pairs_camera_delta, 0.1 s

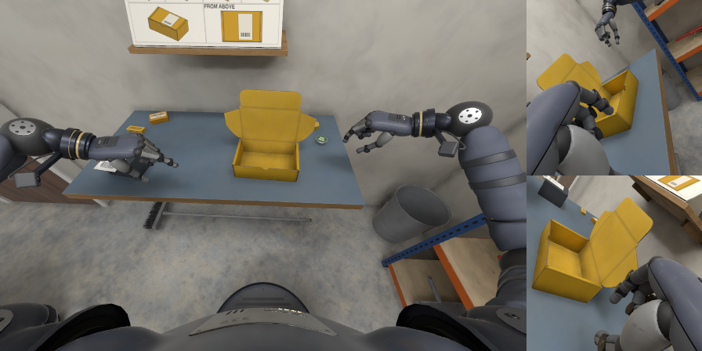R 268 -92 528, -38 41 83, -80 -59 -7, 21, tips 15 22 124, 16 72 126, 6 44 75, -10 40 66, -21 39 60. L -272 -10 465, 41 49 77, -89 41 21, 55, tips 15 1 124, 15 -94 126, 6 -44 74, -10 -40 66, -22 -39 60. Base. Head 0 52. Camera 1354, 0 -62 -78

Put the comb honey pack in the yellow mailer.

R: position x=+2 y=-1 z=+6 rotation rx=-0.4 ry=-0.1 rz=+0.1 grip=+1 thumb thumb_x=+0 thumb_y=+0 thumb_z=+0 index index_x=+0 index_y=+1 index_z=-1 middle middle_x=+0 middle_y=+0 middle_z=+0 ring ring_x=+0 ring_y=+0 ring_z=-1 little little_x=+0 little_y=+0 little_z=+0 | L: position x=+2 y=-3 z=+6 rotation rx=-0.5 ry=+0.0 rz=+0.1 grip=-1 middle middle_x=+0 middle_y=+0 middle_z=+0 ring ring_x=+0 ring_y=+0 ring_z=+0 little little_x=+0 little_y=+0 little_z=+0 | base forward=+41 left=-2 turn_left=-4.7 | head pan=+0.1 tilt=+0.0
